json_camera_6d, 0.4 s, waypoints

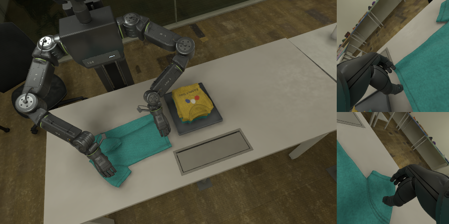R -281 273 958, 8 52 85, 63 63 -45, 41, tips 13 13 105, 18 66 105, 3 66 105, -10 66 102, -23 68 92. L -39 100 1043, 9 52 85, -39 -77 51, 41, tips 13 -12 105, 18 -66 106, 3 -66 105, -10 -66 102, -24 -68 92. Base. Camera 997, -10 -54 -83
{"right": {"position": [-0.281, 0.273, 0.958], "rotation": [0.771, -0.575, 0.274, 0.631, 0.633, -0.449], "gripper": 0.041, "thumb": [0.013, 0.013, 0.105], "index": [0.018, 0.066, 0.105], "middle": [0.003, 0.066, 0.105], "ring": [-0.010, 0.066, 0.102], "little": [-0.023, 0.068, 0.092]}, "left": {"position": [-0.039, 0.100, 1.043], "rotation": [-0.915, 0.380, -0.136, -0.394, -0.765, 0.509], "gripper": 0.041, "thumb": [0.013, -0.012, 0.105], "index": [0.018, -0.066, 0.106], "middle": [0.003, -0.066, 0.105], "ring": [-0.010, -0.066, 0.102], "little": [-0.024, -0.068, 0.092]}, "base": [0.000, 0.000, 0.000]}

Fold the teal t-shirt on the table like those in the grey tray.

{"right": {"position": [-0.264, 0.298, 0.941], "rotation": [0.772, -0.567, 0.285, 0.628, 0.616, -0.476], "gripper": 0.040, "thumb": [0.013, 0.013, 0.105], "index": [0.018, 0.067, 0.105], "middle": [0.003, 0.066, 0.105], "ring": [-0.011, 0.066, 0.102], "little": [-0.023, 0.068, 0.092]}, "left": {"position": [-0.025, 0.126, 1.026], "rotation": [-0.915, 0.379, -0.139, -0.391, -0.747, 0.538], "gripper": 0.041, "thumb": [0.013, -0.012, 0.105], "index": [0.018, -0.066, 0.106], "middle": [0.003, -0.066, 0.106], "ring": [-0.010, -0.066, 0.102], "little": [-0.024, -0.068, 0.092]}, "base": [0.000, 0.000, 0.000]}
